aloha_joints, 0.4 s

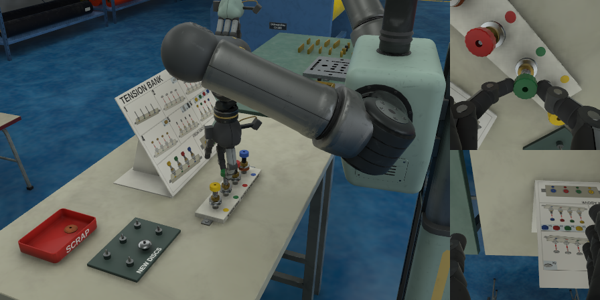R joints -26 146 27 84 -82 50 25, 528 -400 304, 0 0 -100, 0 100 0, 126, tips 0 -75 145, 23 74 147, 0 74 147, -23 74 147. L joints 116 15 -106 117 -69 16 139, 418 13 90, 2 -2 -100, -60 80 -3, 21, tips 0 21 145, 23 -93 137, 0 -18 147, -23 -86 140. Torso joints 671. Base. Camera 89 1028 701, 27 -84 -46, -95 -30 -1
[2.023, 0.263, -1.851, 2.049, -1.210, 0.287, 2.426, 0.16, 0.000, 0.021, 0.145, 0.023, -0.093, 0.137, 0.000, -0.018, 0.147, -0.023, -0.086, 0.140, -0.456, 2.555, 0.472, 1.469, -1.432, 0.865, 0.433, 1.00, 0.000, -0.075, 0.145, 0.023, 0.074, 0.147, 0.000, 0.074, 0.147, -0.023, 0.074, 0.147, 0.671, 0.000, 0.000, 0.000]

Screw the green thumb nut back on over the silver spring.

[2.080, 0.250, -1.933, 2.041, -1.114, 0.334, 1.542, 0.05, 0.000, 0.015, 0.143, 0.023, -0.094, 0.137, 0.000, -0.009, 0.144, -0.023, -0.086, 0.140, -0.456, 2.554, 0.472, 1.470, -1.431, 0.864, 0.434, 1.00, 0.000, -0.075, 0.145, 0.023, 0.074, 0.147, 0.000, 0.074, 0.147, -0.023, 0.074, 0.147, 0.671, 0.000, 0.000, 0.000]
